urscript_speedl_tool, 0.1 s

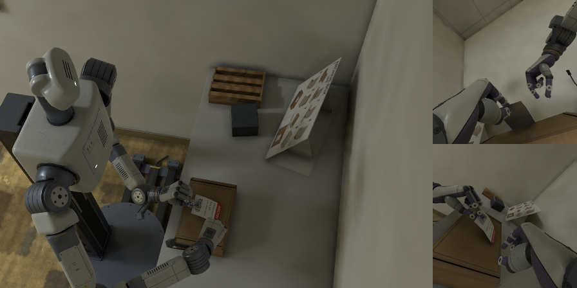R -57 1646 657, 11 95 29, 36 -31 88, 7, tips 15 31 125, 15 62 125, 6 43 74, -10 40 66, -21 39 60. L -121 1656 767, 92 22 -32, -26 96 -8, 0, tips 15 -41 124, 17 -51 126, 6 -45 63, -10 -43 56, -22 -42 51. Camera 1793, -2 85 52, 100 3 0

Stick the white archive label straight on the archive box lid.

speedl(in_tool([0.011, 0.084, 0.038, 0.00, 0.00, 0.00]), a=5) # right
rq_move(237) # right
set_thumb([0.000, 0.000, 0.000]) # right
set_index([0.000, 0.000, 0.000]) # right
set_middle([0.000, 0.000, 0.000]) # right
set_ring([0.000, 0.000, 0.000]) # right
set_little([0.000, 0.000, 0.000]) # right
speedl(in_tool([-0.008, 0.065, 0.001, -0.27, -0.04, 0.00]), a=5) # left
rq_move(255) # left
set_thumb([0.000, 0.000, 0.000]) # left
set_index([0.000, 0.000, 0.000]) # left
set_middle([0.000, 0.000, 0.000]) # left
set_ring([0.000, 0.000, 0.000]) # left
set_little([0.000, 0.000, 0.000]) # left
